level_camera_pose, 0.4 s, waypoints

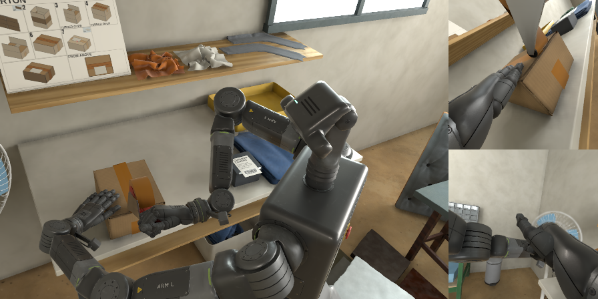R -120 763 605, -55 59 -59, -76 -65 7, 0, tips 66 94 79, 22 44 73, 5 42 70, -12 44 73, -30 52 82. L -295 958 829, 15 90 42, -29 44 -85, 30, tips 55 -104 74, 27 -145 96, 4 -154 101, -18 -146 96, -40 -123 85. Base. Camera 1805, 6 60 80, 99 -10 0
R470691401445559441424435507000t500500500i500500500m500500500r500500500l500500500 L426740457515590542471544415030t500500500i500500500m500500500r500500500l500500500 B500500500

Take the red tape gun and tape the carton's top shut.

R472699397442561446427431501000t498501500i500500497m500500496r500501498l500499498 L426741457514590540471543414027i500503502m500505506r500503503
